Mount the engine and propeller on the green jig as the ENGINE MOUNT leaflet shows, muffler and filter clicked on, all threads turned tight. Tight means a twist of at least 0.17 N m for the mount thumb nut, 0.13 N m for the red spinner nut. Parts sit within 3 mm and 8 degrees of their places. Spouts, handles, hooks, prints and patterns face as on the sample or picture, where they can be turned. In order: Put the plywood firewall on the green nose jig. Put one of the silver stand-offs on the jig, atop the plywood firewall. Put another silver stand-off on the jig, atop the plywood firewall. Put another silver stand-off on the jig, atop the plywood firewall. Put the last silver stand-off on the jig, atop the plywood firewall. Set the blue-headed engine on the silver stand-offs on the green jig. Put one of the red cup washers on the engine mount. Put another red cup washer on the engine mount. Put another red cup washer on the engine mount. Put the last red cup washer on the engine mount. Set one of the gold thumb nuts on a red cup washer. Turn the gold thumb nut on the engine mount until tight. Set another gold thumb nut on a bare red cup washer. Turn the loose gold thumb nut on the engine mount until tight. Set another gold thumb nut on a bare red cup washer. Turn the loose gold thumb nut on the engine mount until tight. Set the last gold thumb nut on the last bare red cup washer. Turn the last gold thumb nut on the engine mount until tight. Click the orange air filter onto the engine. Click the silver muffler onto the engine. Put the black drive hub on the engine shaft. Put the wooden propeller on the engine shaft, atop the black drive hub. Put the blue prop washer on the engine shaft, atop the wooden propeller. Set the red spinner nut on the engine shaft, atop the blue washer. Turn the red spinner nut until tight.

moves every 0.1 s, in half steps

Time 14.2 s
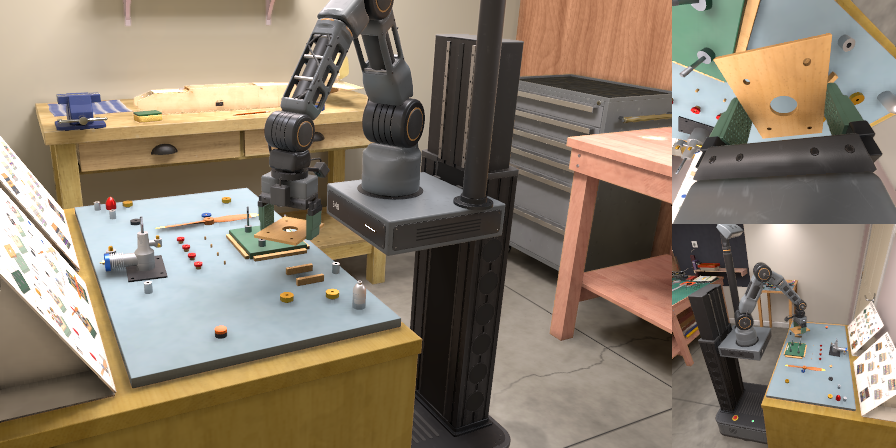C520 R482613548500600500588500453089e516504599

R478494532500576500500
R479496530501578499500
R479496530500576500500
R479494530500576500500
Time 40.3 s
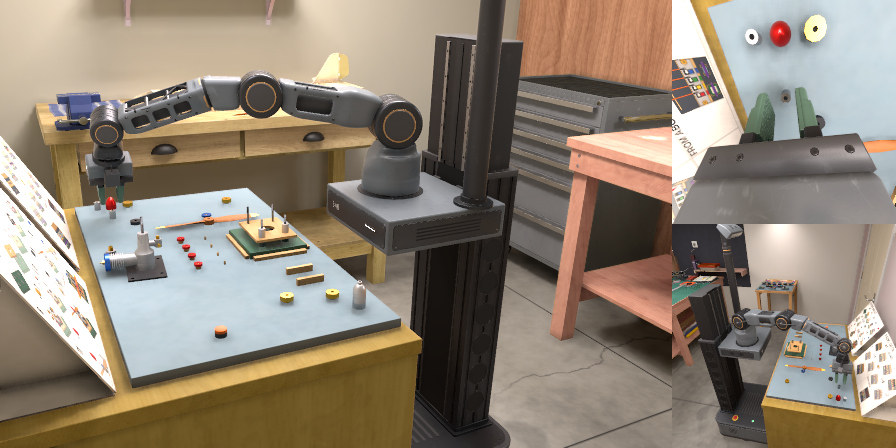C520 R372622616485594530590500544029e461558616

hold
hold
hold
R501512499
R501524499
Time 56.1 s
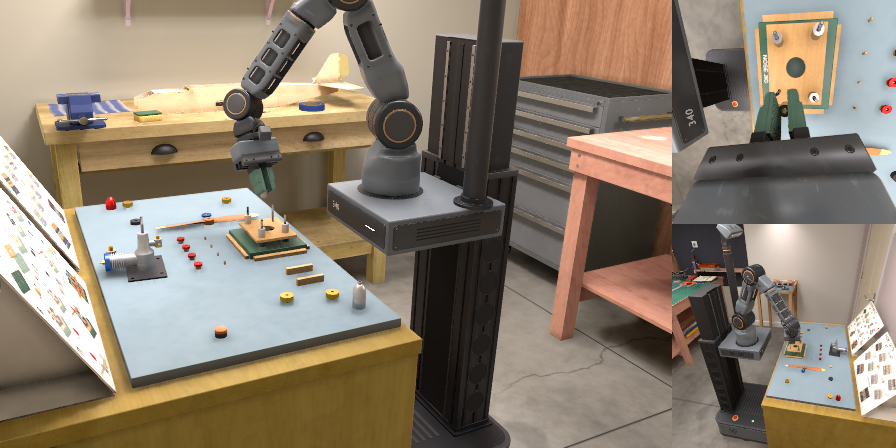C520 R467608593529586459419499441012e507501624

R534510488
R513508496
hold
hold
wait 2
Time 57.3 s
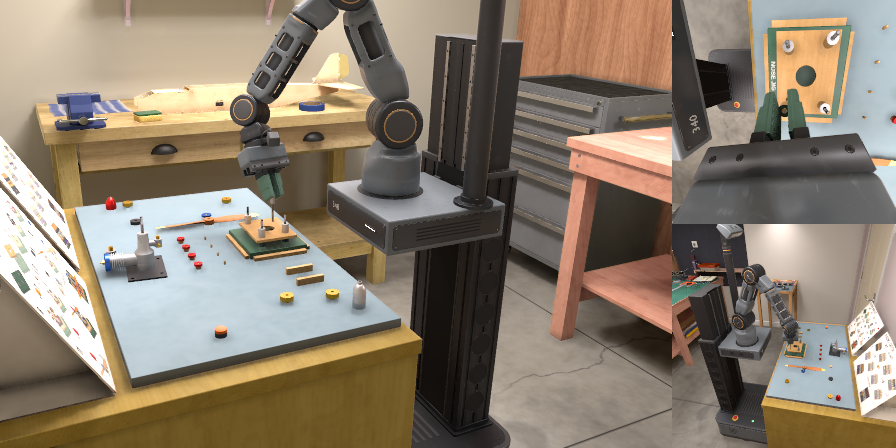C520 R470611592530586459420500441012e507501623

R500510500
R500510500
R500520500
R500532500
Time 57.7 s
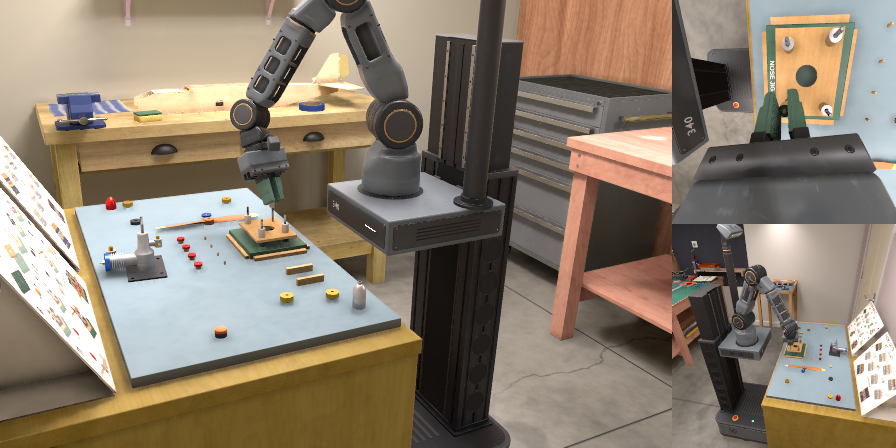C520 R470614592530586459420500441012e505502623

R499534499
R500530500
R500522500
R500516500
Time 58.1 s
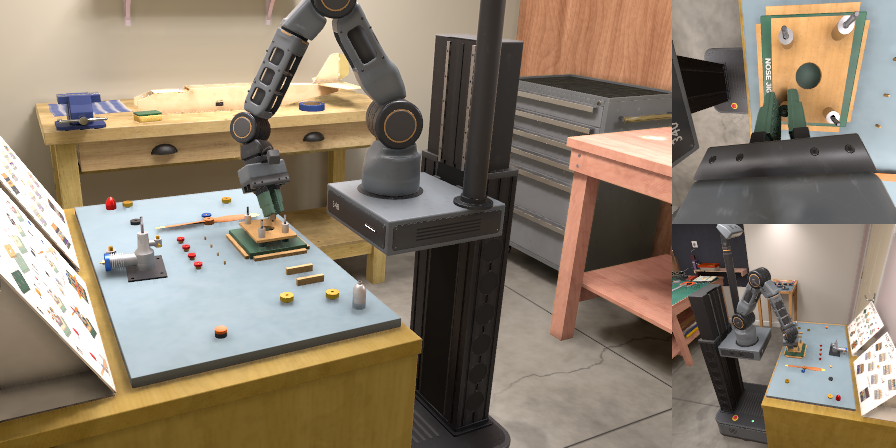C520 R470620592530586459420500441012e499505621

R500510500
hold
hold
R500502500500500500510
R500502500500500500509
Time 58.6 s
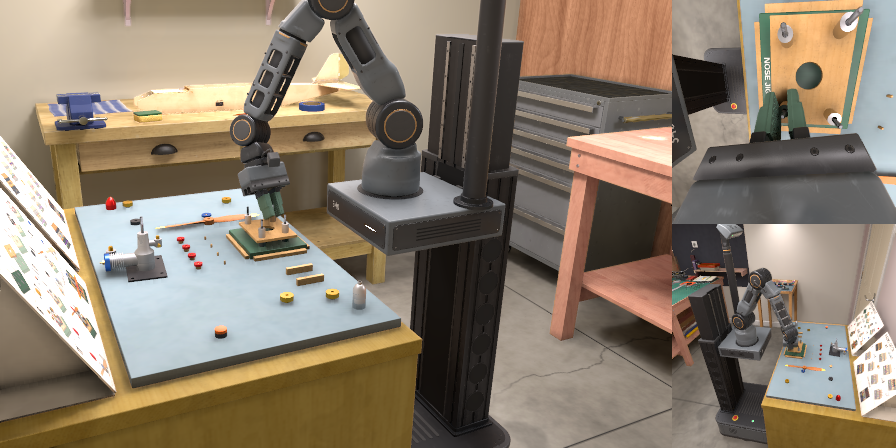C520 R470621592530586459420500441012e498506621

hold
hold
hold
hold
R500494500
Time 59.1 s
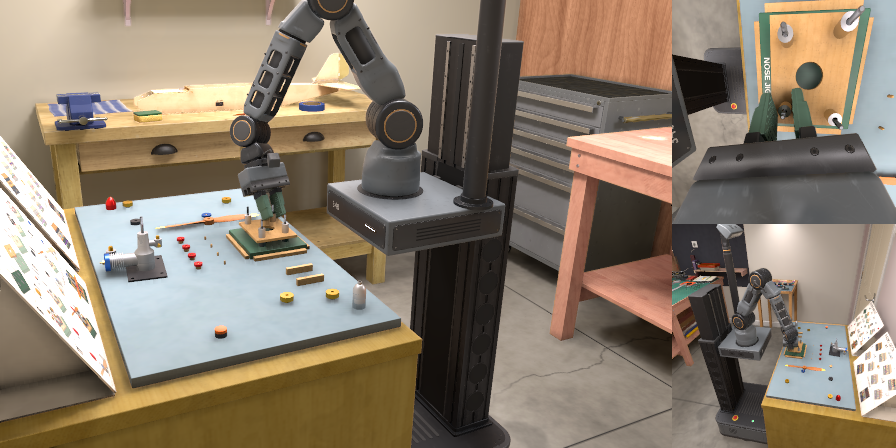C520 R470622592530586459420500441021e498506621

R500482500500498500500
R497462497501494501500
R491442492503490503500
R476436482507476507516
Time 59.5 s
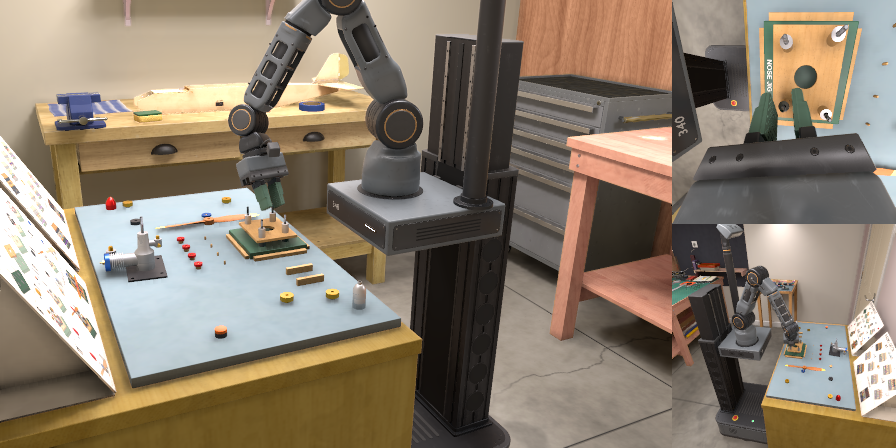C520 R469614591531587461422500437021e504503622

R456444468513456512500
R440462459514444517500
R431480456515438520500
R424490455513434524500
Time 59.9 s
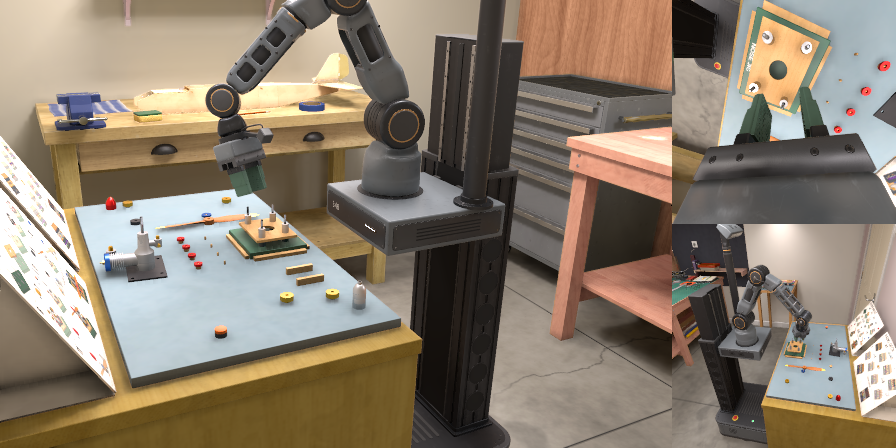C520 R458605583531594483452500412037e503504616

R420496451509434525500
R420496445506438525500
R417496439502442524500
R418494435499448521500
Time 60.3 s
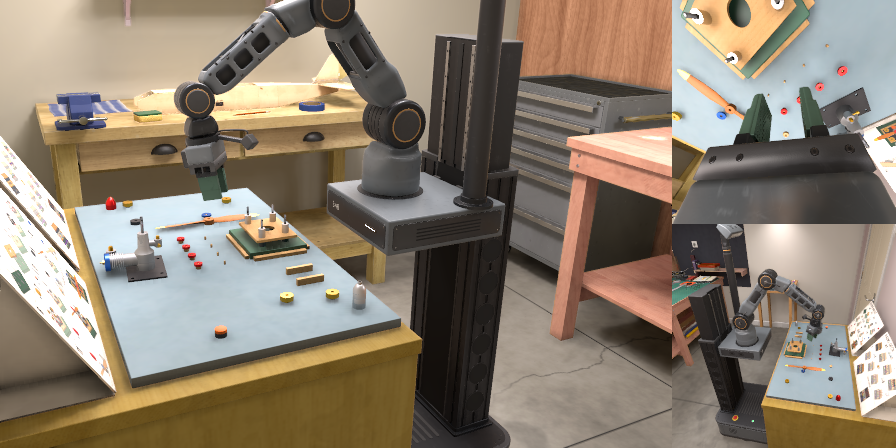C520 R440603570517599499498499400037e496510607

R421494432499456518500
R422494431499464516500
R422496428496470513500
R427498432496476510500
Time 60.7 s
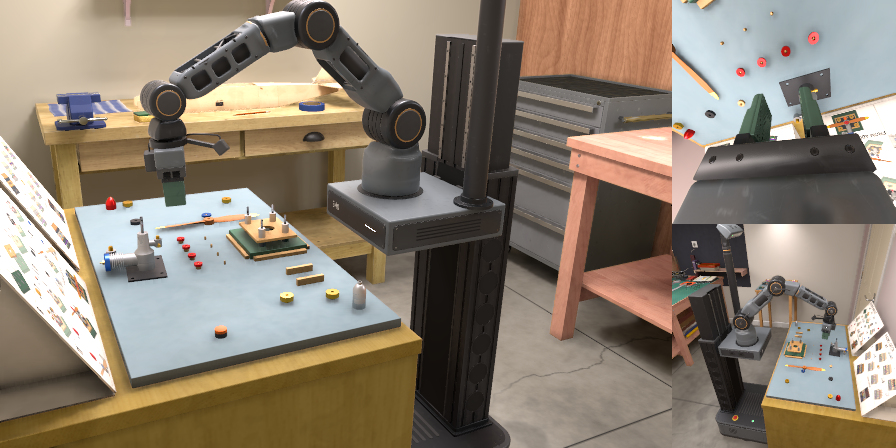C520 R424602555505600501527500404037e488521598

R435498440497484509500
R450502454497490506500
R467510471497494503500
R483510486
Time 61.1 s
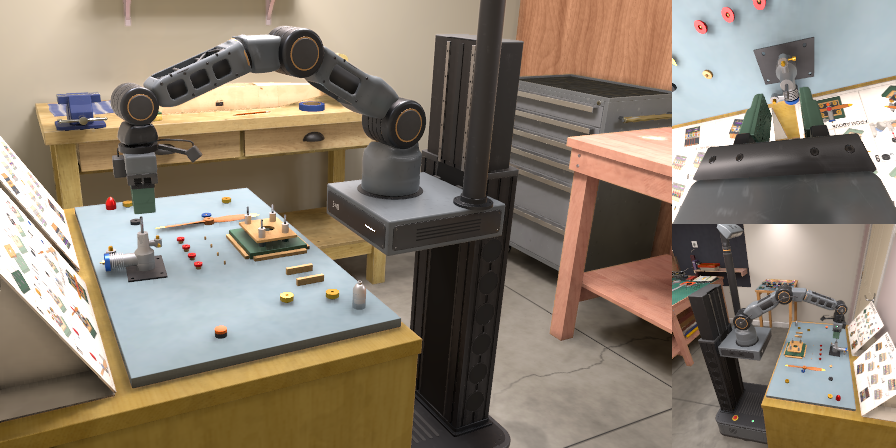C520 R413603545501600500536500407037e481533591

R494504494
hold
hold
hold
hold
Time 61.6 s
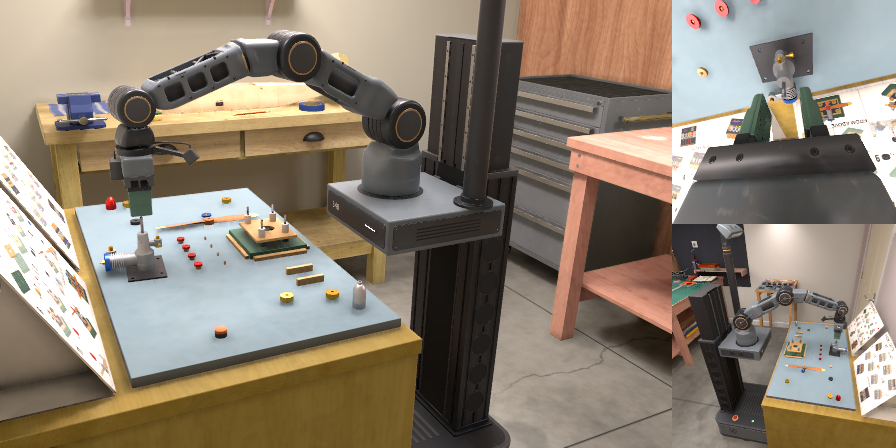C520 R412603544501600500536499407037e480534591

R500512500
R500526500
R500542500
R500550500
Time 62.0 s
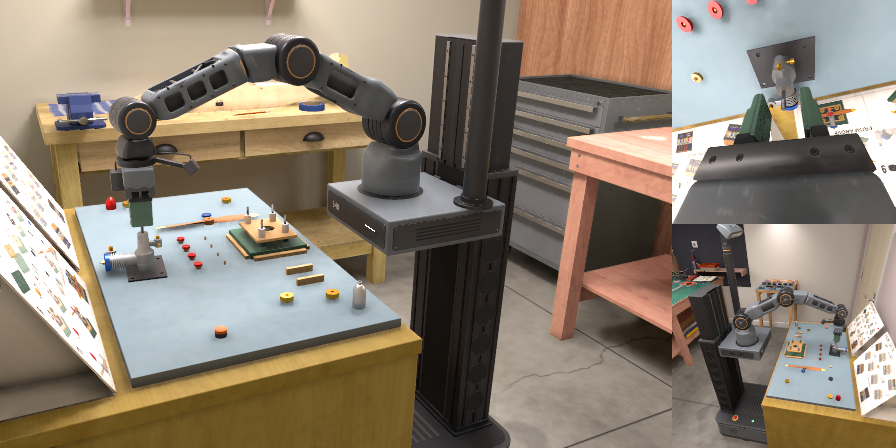C520 R412610544501600500536499407037e480536591

R500552500
R500548500
R501534501
R501522501
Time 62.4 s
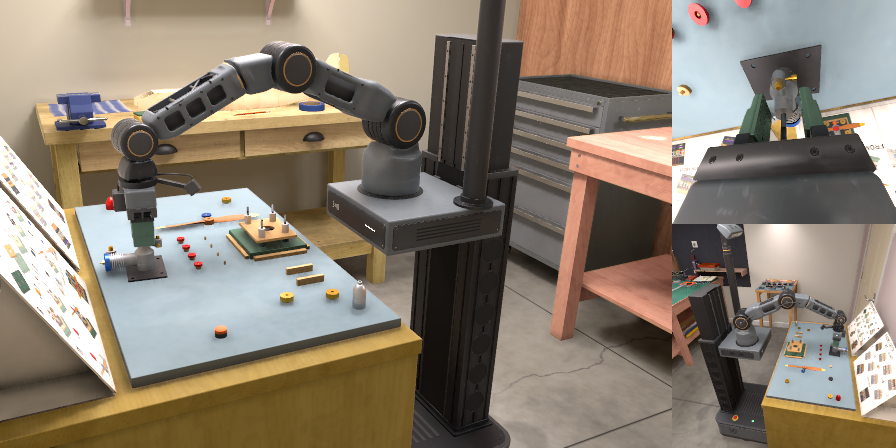C520 R412619544501600500536499407037e478540589

hold
hold
R499500499500500500463
hold
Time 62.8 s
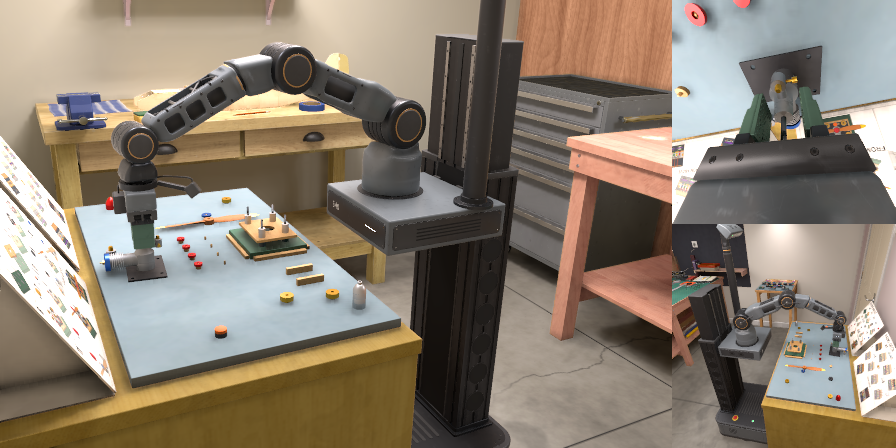C520 R412620544501600500536499407037e478540589

R500500500
hold
hold
hold
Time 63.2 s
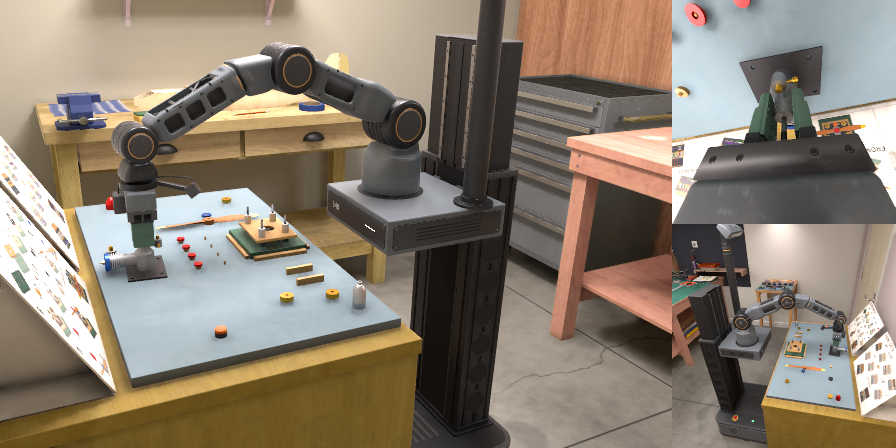C520 R412620544501600500536499407021e478540589

hold
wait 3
R500486500
R503470503
R517444514
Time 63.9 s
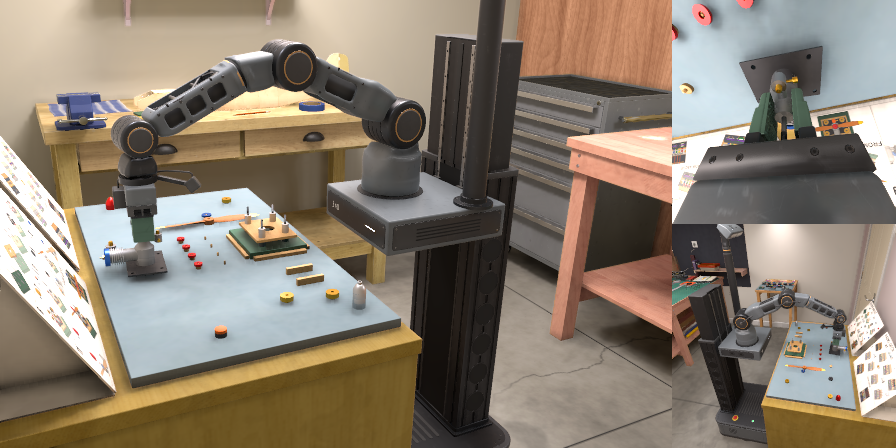C520 R413616544501600500536499407021e478539590

R534428528500498500500
R556434543500496500500
R573452557500496500500
R583466566500494500500
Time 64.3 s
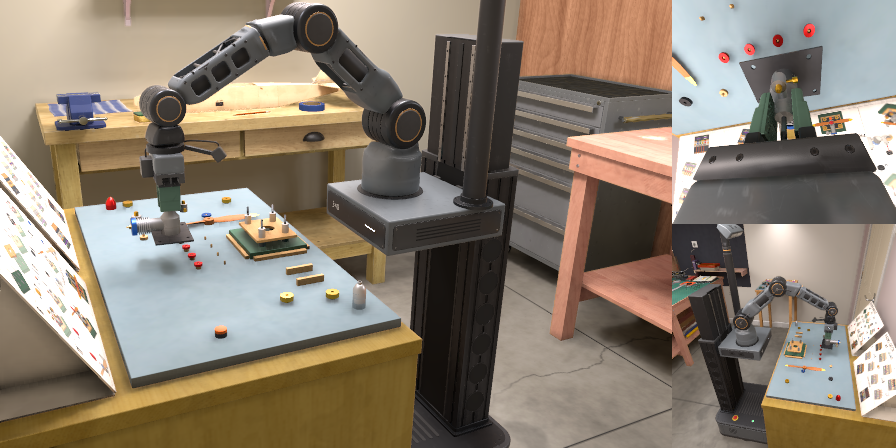C520 R426603555500600499538499408021e488521597

R586474569500494500500
R588480568501494499500
R589482569501494499500
R588482570500494500500
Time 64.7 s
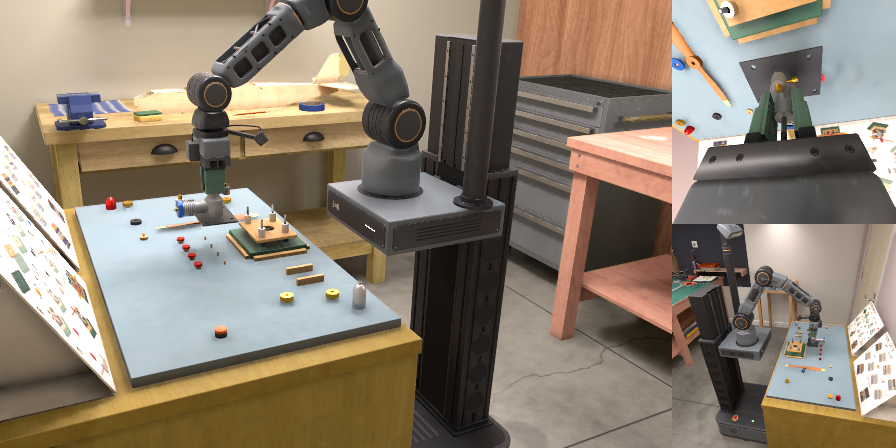C520 R444599570500600499542499409021e503506608

R586482569500496500500
R582482565501496499500
R573486557
R550496540
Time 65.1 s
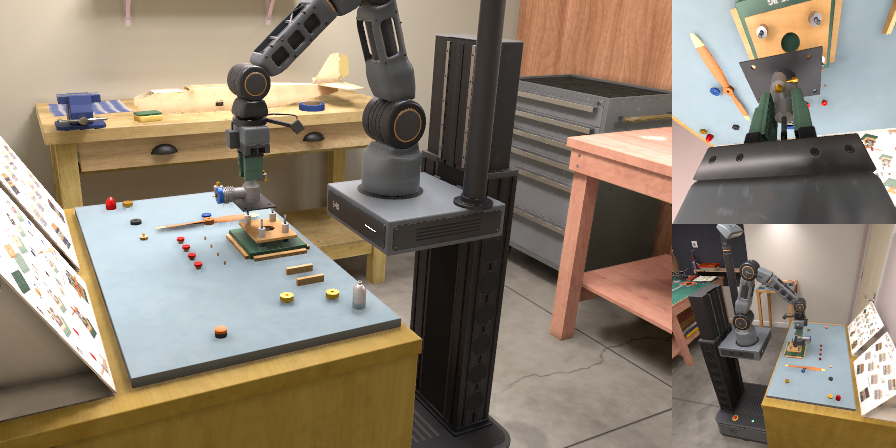C520 R461596583500600500544499410021e519498618

R530506523
R513506510
hold
hold
hold
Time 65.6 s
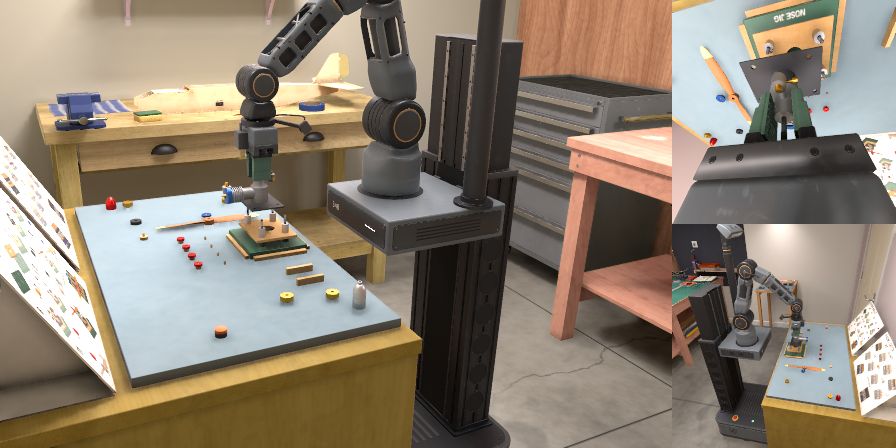C520 R463597585501600500544500410021e522497620

hold
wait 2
R508502494499500501500
R517506486
R519508483499498501500
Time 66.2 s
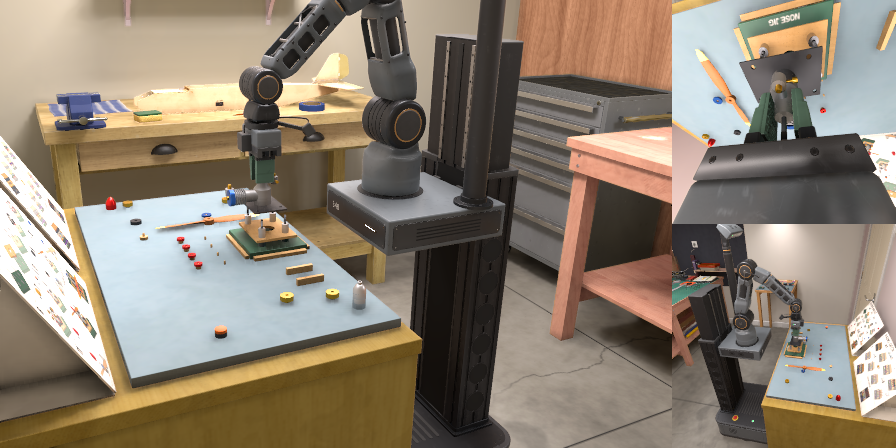C520 R465598583500600499545499411021e523497620

R517510486
R511510491
R503508497
R500508500
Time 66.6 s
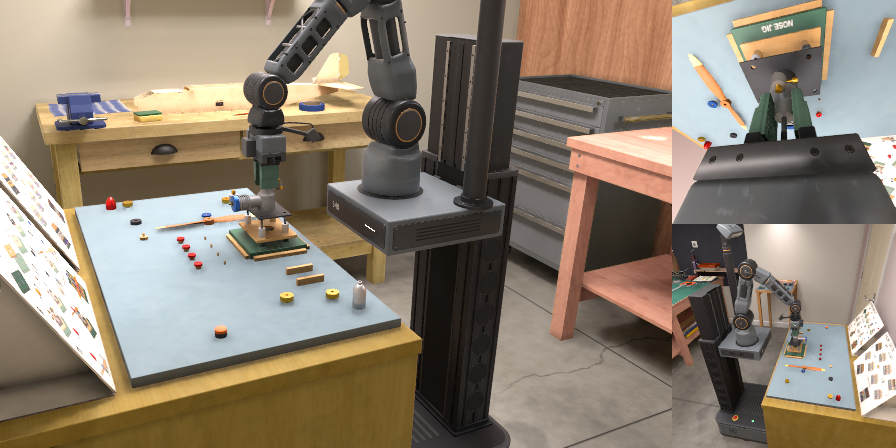C520 R467601582500600499545499411021e522497619

R500510500
R500516500
R500522500
R500518500
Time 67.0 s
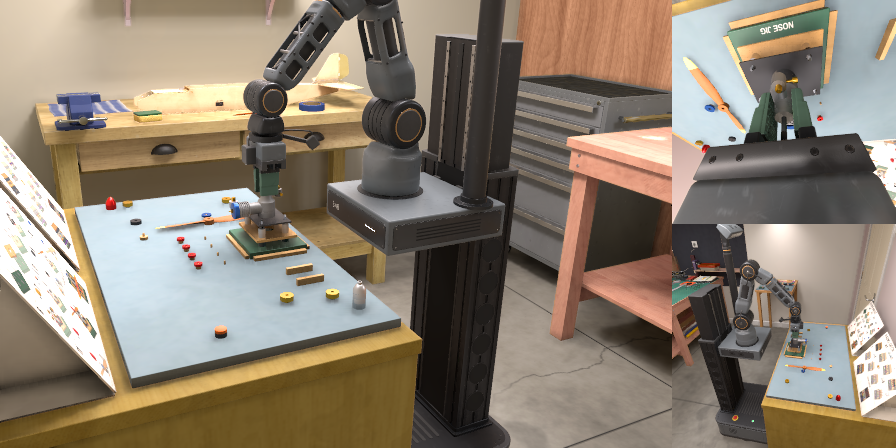C520 R467605582500600499545499411021e520498618

R501510501
hold
R500500500
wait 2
R500500500500500500510
R500500500500500500509
hold
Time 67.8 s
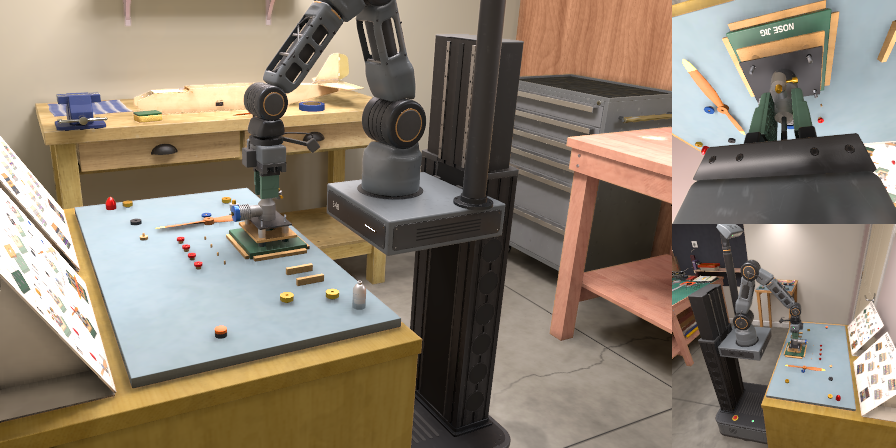C520 R467606582500600499545499411021e519498617

hold
hold
hold
R500494500
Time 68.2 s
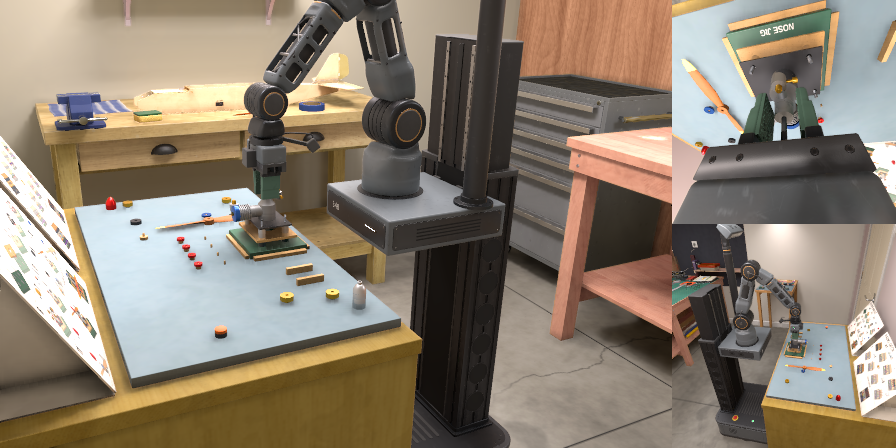C520 R467606582500600499545499411030e519498617

R500482500
R496462496
R488440489500498500500
R473446471500494500500
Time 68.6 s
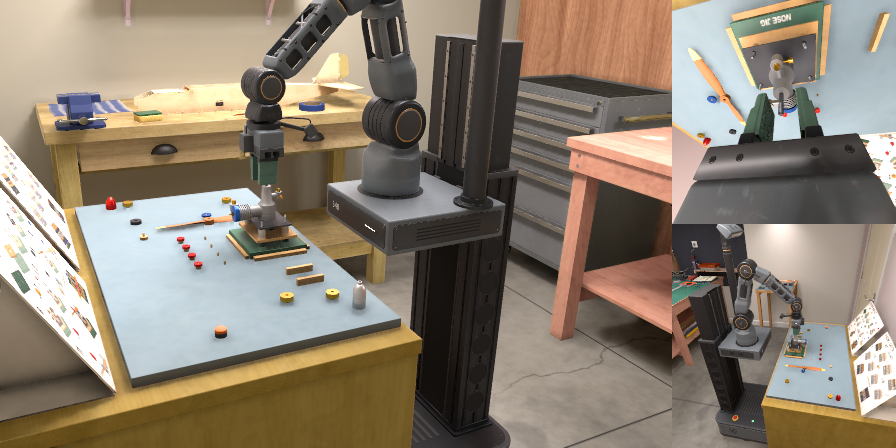C520 R466596580500600499546499411030e523497620

R452480446500490500500
R438518432501490499500
R436544430501490499500
R438556432500490500500
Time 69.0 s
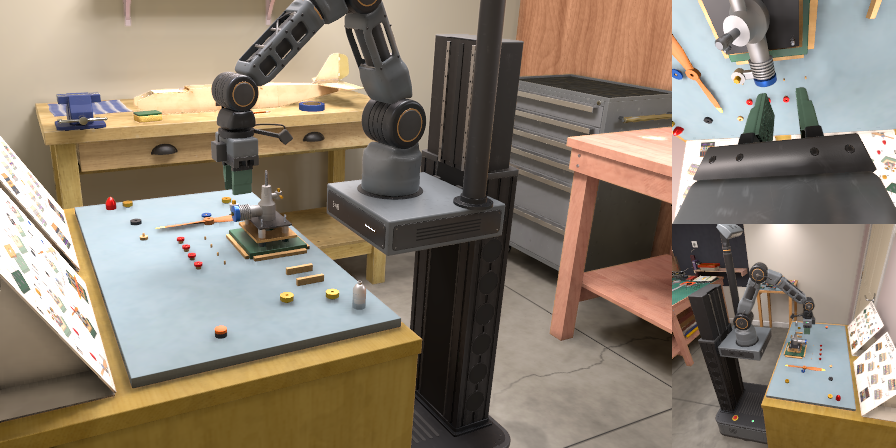C520 R453601565501600500553500415030e511502610

R439558433499490501500
R441560435499490501500
R444562435500492500500
R447566440500494500500
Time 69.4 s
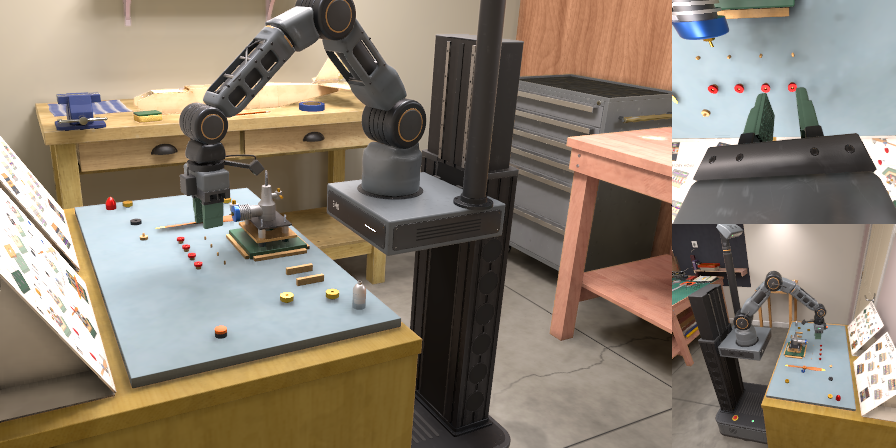C520 R441614551501600500558500419030e497514597

R455566451
R470558468499498501500
R484544482
R494526494
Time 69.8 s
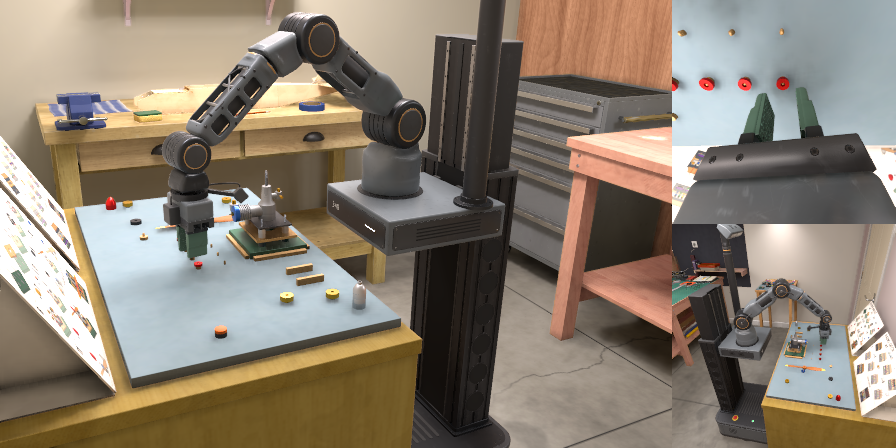C520 R436625545501600500559500420030e489525590

R499510499
hold
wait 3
R500506500
R500514500
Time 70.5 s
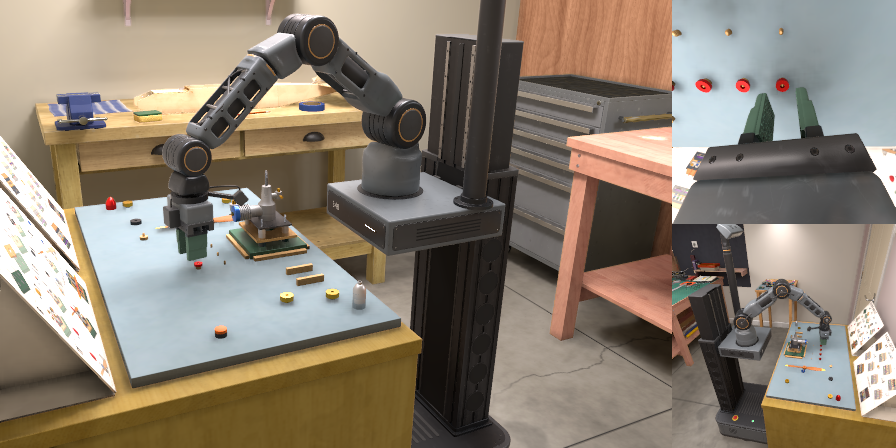C520 R436626545500600500559500420030e488526589

R500522500
R500524500
R500520500
R500512500
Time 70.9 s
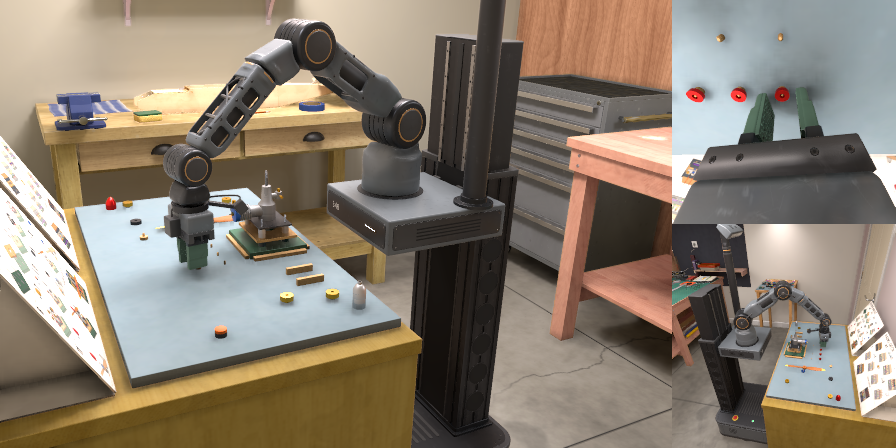C520 R436631545501600500559500420030e487529588

R500506500
hold
hold
R500500500500500500470
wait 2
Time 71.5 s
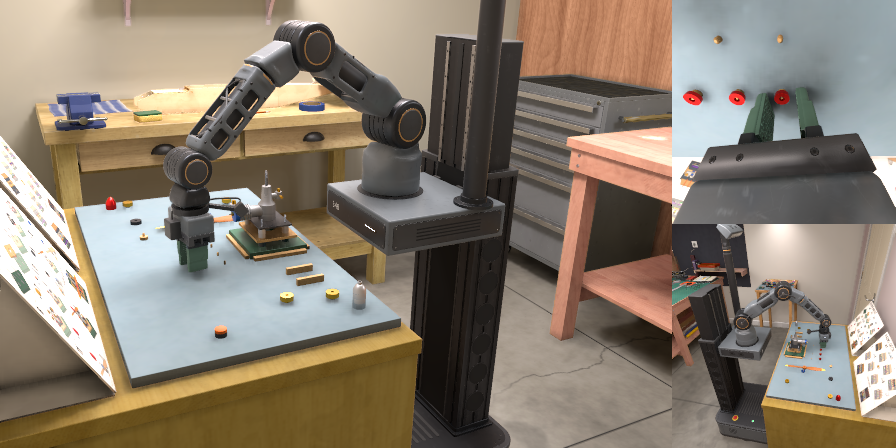C520 R436631545500600500559500420030e487529588

hold
hold
hold
hold
